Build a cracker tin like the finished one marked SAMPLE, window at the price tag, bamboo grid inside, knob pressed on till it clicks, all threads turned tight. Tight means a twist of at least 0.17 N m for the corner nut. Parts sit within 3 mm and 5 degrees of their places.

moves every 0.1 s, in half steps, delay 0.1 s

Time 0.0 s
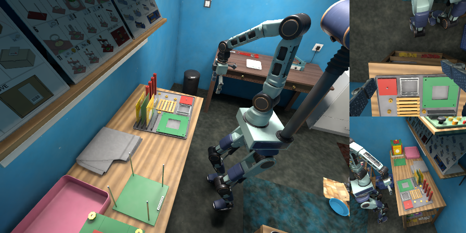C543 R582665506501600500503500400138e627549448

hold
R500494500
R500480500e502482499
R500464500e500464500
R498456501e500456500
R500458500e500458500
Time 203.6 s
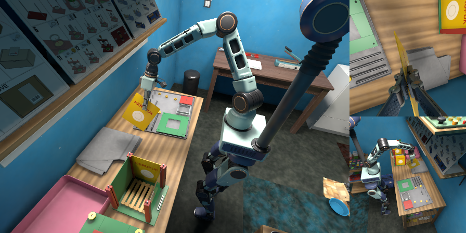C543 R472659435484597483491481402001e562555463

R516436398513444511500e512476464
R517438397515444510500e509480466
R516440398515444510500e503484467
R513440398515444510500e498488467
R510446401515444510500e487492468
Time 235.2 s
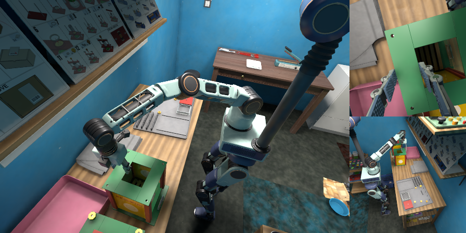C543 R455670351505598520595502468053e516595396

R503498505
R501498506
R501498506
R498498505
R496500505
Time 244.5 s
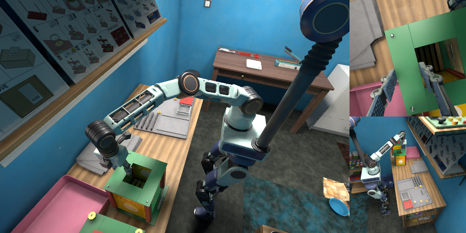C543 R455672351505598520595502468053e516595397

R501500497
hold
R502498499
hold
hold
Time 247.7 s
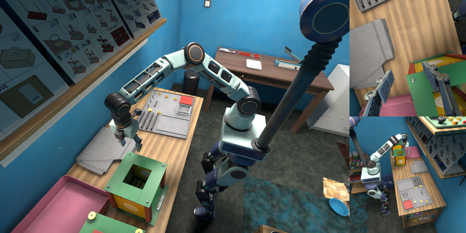C543 R462669387503599516594502467070e523575430

R524530621496502500500e537474589
R525536623496502500500e538480584
R525540623496504502500e540486578
R524544621495504503500
R524546621494502501500
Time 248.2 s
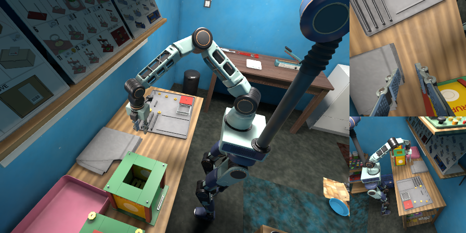C543 R469680420502599512593502464037e534570453

R526546620496502500500
R525546618496504500500
R524546621496504502500e535518570
R524546621496502502500
R524548621496502502500
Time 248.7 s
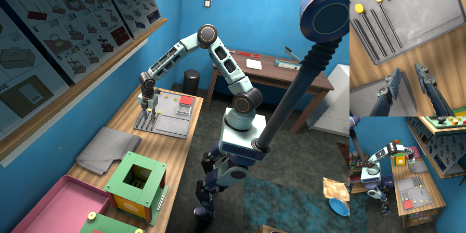C543 R477692453502600506593501462037e544574472

R523548622496502502500
R524548621496502502500
R524548621496502502500e535542561
R523548622496504502500e535550561
R522544616496504502500e532550551
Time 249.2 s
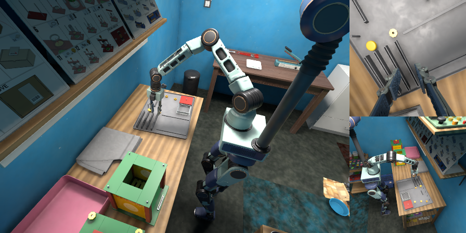C543 R484706486501600501592500460037e554584488

R521542607498502501500e527546542
R516530576
R510518547500500500500
R504508520
hold
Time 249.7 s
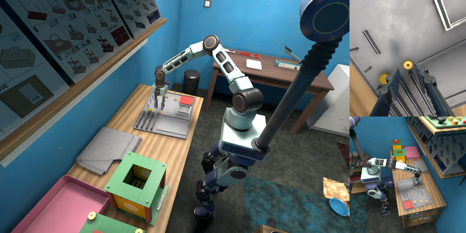C543 R488713504501600499591499459037e559593496

hold
hold
hold
R499514498501502502500
R501530497
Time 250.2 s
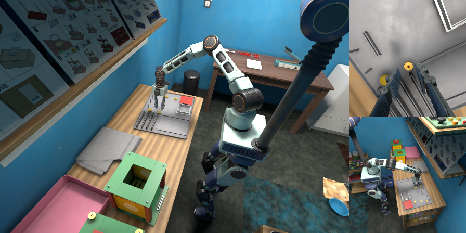C543 R487714504500600500591500459037e558593495

R503542496
R501540497
R499530498
R500518500
R500508500
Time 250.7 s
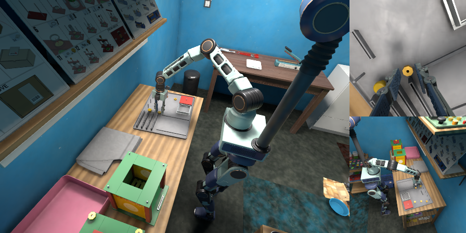C543 R488723504500600500591500459037e556598496

R500504500
R500504500500500500473
hold
hold
hold
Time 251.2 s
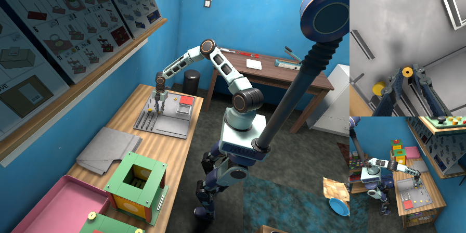C543 R488723503500600500591500459023e556598496

hold
hold
hold
hold
R499480498
R500458491500494500500
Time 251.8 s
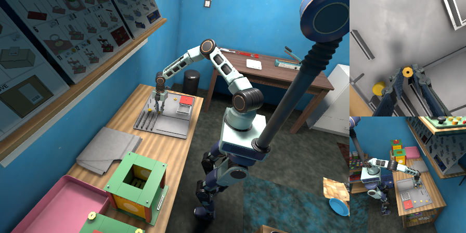C543 R488722503500600500591500459022e556597496

R505448450500470500500e517464493
R510450406500442500500e515454485
R513450381500428500500e506448477
R513452373500424500500e500454475
R513454373500422500500e497464477
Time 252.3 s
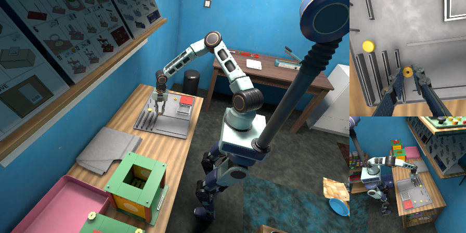C543 R490708479499600500600501509022e559584491

R513454373499420498500
R513454373499420498500
R512456371500422500500
R514456374498422501500e481484474
R513454373497422499500e476492477
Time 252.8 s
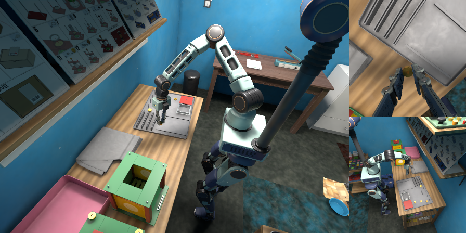C543 R493696444499600501566500575022e555576483

R513454373499422498500e470494473
R513454373500422500500e462498468
R514456374500424500500
R516456373497422499500
R515456372497422499500
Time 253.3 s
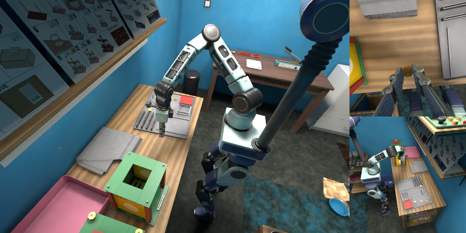C543 R497683409500600500497500600022e544575472

R514454374498424501500
R512454375500424500500e444516442
R513456377500422500500
R513458381498426501500
R512460391498432501500
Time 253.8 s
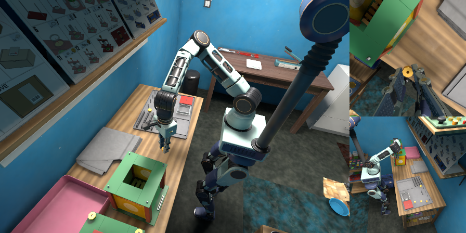C543 R500671375500600501431500572022e529578455

R509472420498450501500
R505484450498470501500
R502492478497486499500
hold
hold
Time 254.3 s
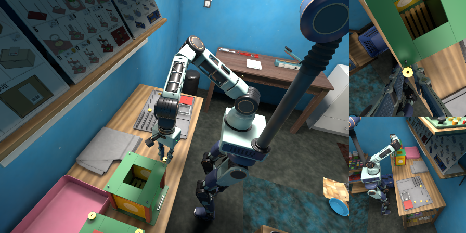C543 R501666363501600500414501551022e524580446

hold
R500500500
R499500498
R497504495
R496506493
R495506491
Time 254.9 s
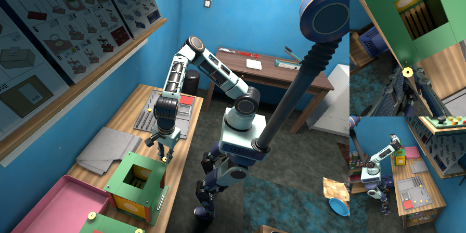C543 R501667362501600500414501552022e524580445

R497506490
R497506490
R496506493
R497508495
R498510496
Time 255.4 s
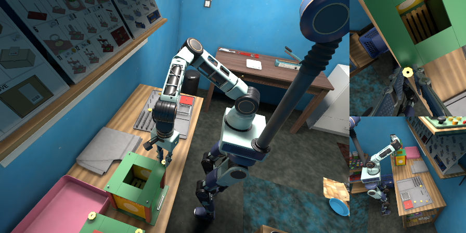C543 R500668360501600500414501552022e522581443

R499500498
hold
hold
hold
hold
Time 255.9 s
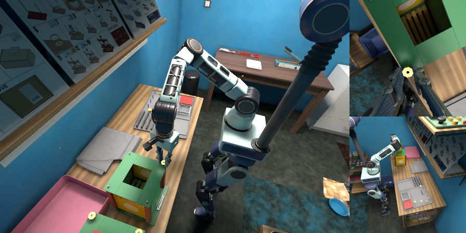C543 R500668360500600500414501552022e522581443

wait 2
R497502499
hold
R496502497
R499502498
R504502498
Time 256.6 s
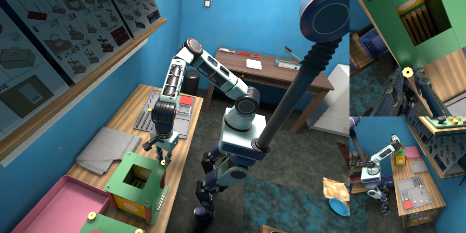C543 R499669359501600500414501552022e522581442

hold
R503500501
R502500504
hold
R500500504
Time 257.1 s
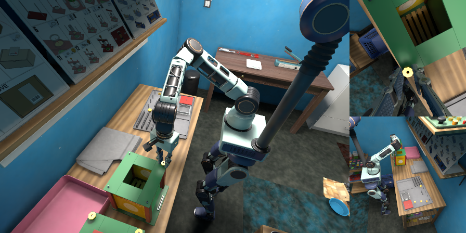C543 R499669359500600500414500552022e522581443

R499502503
R501504502
R500506500
R500506500
R501504502
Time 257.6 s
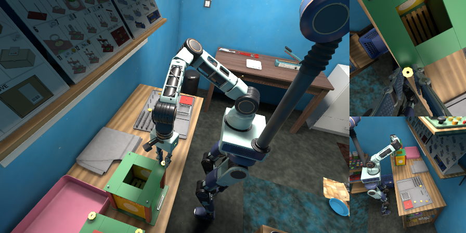C543 R499670359500600500414501552022e522581442

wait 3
R498502501
R496502502
R497504499
R499504498
R501504497
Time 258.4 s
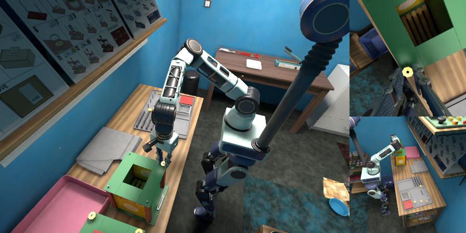C543 R499670359500600500414501552022e522582442

R503504496
R504504498
R504504500
R505504502
R505504504
R503504505
R501504506
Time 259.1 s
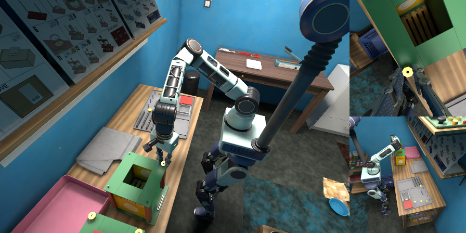C543 R499670359500600499414500552022e522581443

R498506505
hold
R499508503
R501510502
R501512502
R500500500
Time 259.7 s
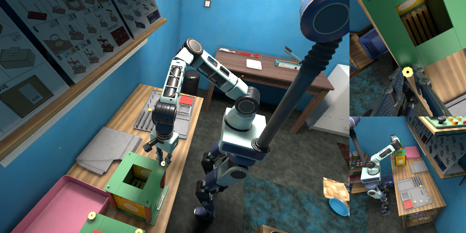C543 R499670359500600499414500552022e522581442

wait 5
R501500502
hold
hold
R499502503
R496502502
R496502500502500499500
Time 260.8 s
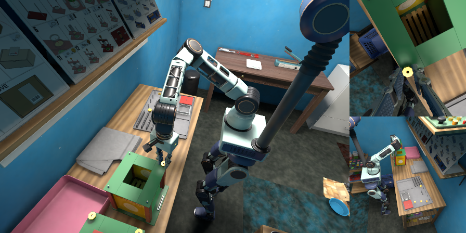C543 R499670359500600500414501552022e522581442

R497502499
R498502496
R503504496
R505504497
R506504499
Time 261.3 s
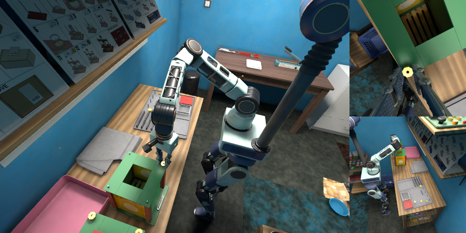C543 R499670359501600500414500552022e522581442

R508504502
R507504505
R506504506
R504504507
R500504509
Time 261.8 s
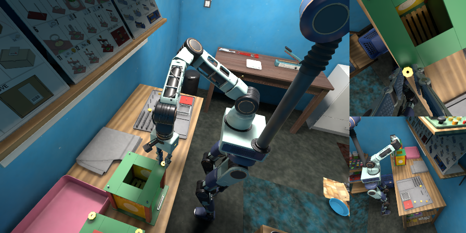C543 R499670359500600500414500551022e522581442

R498504508
R498506505
R500508504
R501510502
R500500500500500500500
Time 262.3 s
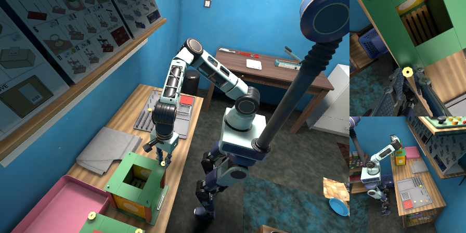C543 R499670359500600500414500551022e522581442

R501500502
hold
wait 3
R501500502502500499500
hold
hold
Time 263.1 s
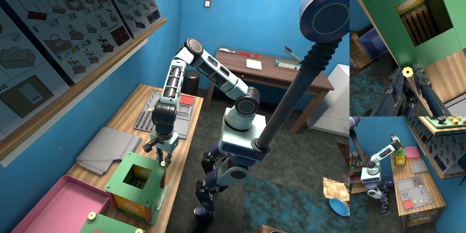C543 R499670359500600500414500551022e522581442

R501502502501548497500
R501502502501594497500
R501502502502612499500e522460481
R501504502501614497500
R503504501503614496500
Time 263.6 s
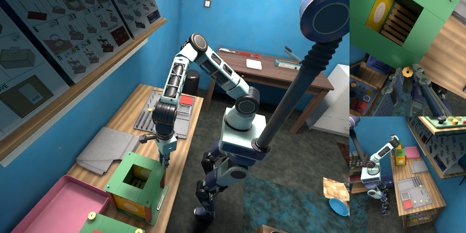C543 R499670360500600499475501597022e527573439

R502504499503612496500
R502504499501612497500e524466473
R502504499501614497500
R502504499501614497500
R502504499501614497500
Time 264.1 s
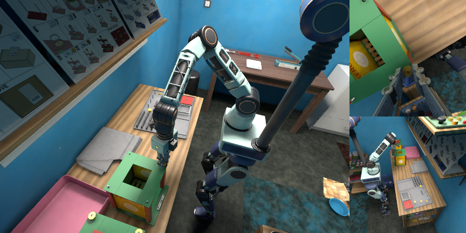C543 R499670360500600499572501569022e534562431

R501504497501614497500e524474469
R501506497501612497500
R501506497501612497500
R499506498501612497500
R499506498501612497500
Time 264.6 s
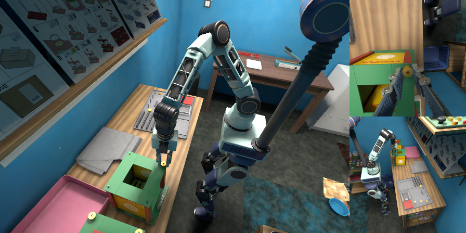C543 R499670360499600500595500470022e542555422

R499506498501612497500
R499506498501612497500e517490473
R499506498501612497500
R499508498499612498500
R499508498499614498500
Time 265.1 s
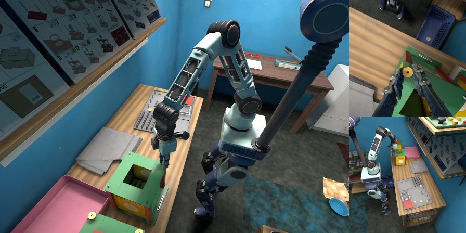C543 R500670360500600500520500402022e548551414

R497508499501614497500
R498508501501614497500
R498508501502612499500e512496480
R498508501502614499500
R498508501502614499500
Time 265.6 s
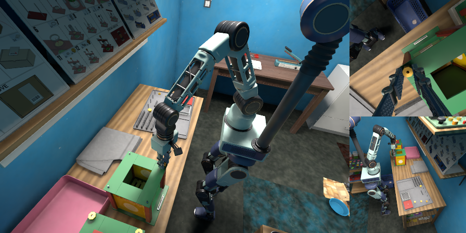C543 R499670360500600500424500435022e552550407

R498508501502612499500
R498508501502612499500
R499510503502614499500
R499510503501614497500
R499510503501598497511
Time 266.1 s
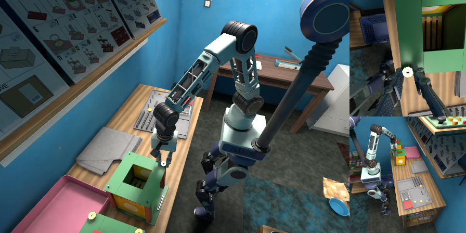C543 R499670359500600500406500535022e556549401

R501510502502518499500
R500506500501434502500e487502514
R499498498499396503500
R500498500498388501500
R500500500500386500500
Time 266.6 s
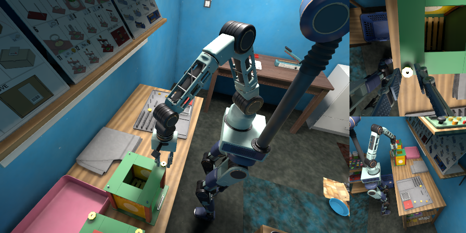C543 R499671360500600500401500488034e554549404

R499500498501388502500
R499500498499388503500
R500500500500388500500
R501500502500388500500
R500500500498388501500e480508531
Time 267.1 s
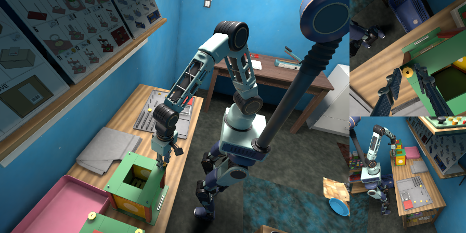C543 R499671360500600500463500407034e550550409

R500500500498390501500
R500500500501388502500
R499500498501386502500
R500500500500388500500
R500500500498388501500
